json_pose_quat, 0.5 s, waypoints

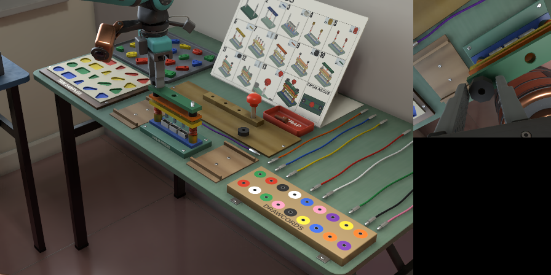R 673 104 135, 0 0 -100, -27 -96 0, 36. Base. Camera -113 -1031 811, 55 65 -52, 77 -64 1
{"arm": {"position": [0.673, 0.104, 0.135], "rotation": [0.001, 0.991, -0.134, 0.002], "gripper": 0.036}, "base": [0.000, 0.000, 0.000]}

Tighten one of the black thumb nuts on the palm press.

{"arm": {"position": [0.673, 0.105, 0.136], "rotation": [0.004, 0.994, -0.114, 0.000], "gripper": 0.015}}
